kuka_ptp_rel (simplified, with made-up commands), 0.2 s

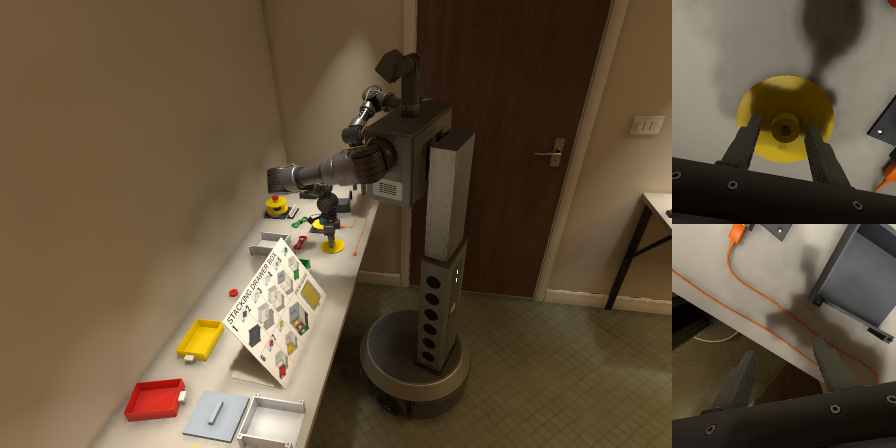R joints 92 26 -120 122 -63 -13 113, 405 -196 143, 0 0 -100, 93 -36 0, 60. L joints 74 11 -120 105 -62 -23 -147, 375 103 28, -1 0 -100, 50 -86 0, 48. Torso joints 852. Base. Camera -529 1244 1068, 51 -67 -54, -82 -56 -8

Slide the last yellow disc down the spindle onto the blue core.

R: PTP_REL {A1 -0.02, A2 -0.03, A3 0.01, A4 -0.15, A5 0.02, A6 0.08, A7 -0.10}
L: PTP_REL {A1 -1.06, A2 -0.12, A3 -0.37, A4 -1.65, A5 0.96, A6 -0.30, A7 -1.49}
